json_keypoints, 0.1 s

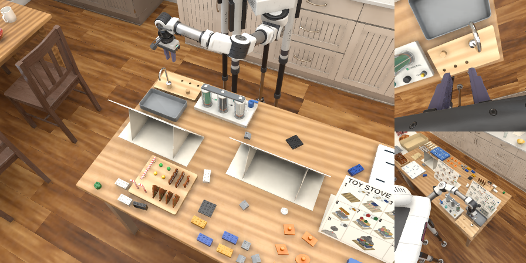R 257 -545 1102, 0 0 -100, -72 -69 0, 29. Base. Camera 1521 -589 2249, -56 6 -82, 21 97 -8
{"arm": {"points": [257.5, -545.9, 1221.7, 274.6, -528.4, 1101.7, 239.4, -562.4, 1101.7]}, "base": [0.0, 0.0, 0.000]}

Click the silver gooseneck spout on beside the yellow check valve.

{"arm": {"points": [234.5, -581.3, 1211.9, 250.2, -563.5, 1091.7, 217.9, -600.2, 1092.0]}}
